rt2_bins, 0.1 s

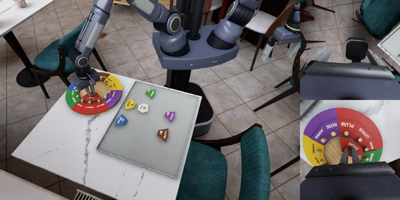R 243 -633 799, 0 0 -100, 49 -87 0, 11. L 418 171 1025, 0 0 -100, 0 -100 0, 110. Base. Camera 944 -488 1532, -62 14 -77, 22 98 0

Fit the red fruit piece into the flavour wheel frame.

0 128 128 127 128 128 128 237 128 128 128 128 128 128 0 128 128 128
